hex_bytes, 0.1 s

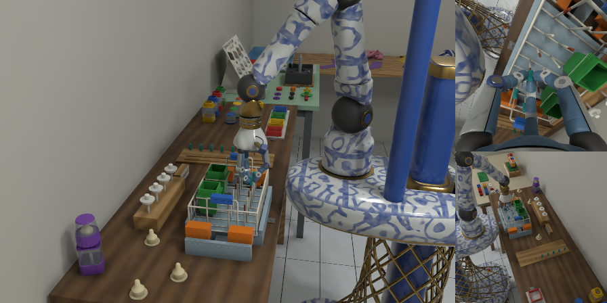R 59 549 1051, 0 100 -6, -98 1 20, 6, tips 0 -13 147, 9 6 147, -8 4 146. Base. Camera 686, 0 41 91, 100 1 0

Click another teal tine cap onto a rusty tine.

80080384B800800800FFF800800800800800800800800800800800800
